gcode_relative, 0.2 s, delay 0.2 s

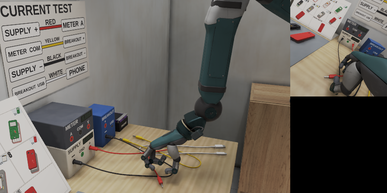R 487 203 848, -1 28 -96, 100 3 0, 17, tips 17 25 106, 17 70 107, 7 43 74. Base. Camera 256 855 1330, 37 -87 -33, -92 -39 0

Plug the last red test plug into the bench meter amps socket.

G91 G1 X-0.4 Y0.0 Z-10.4 A0.0 B0.0 C0.0 S16.4
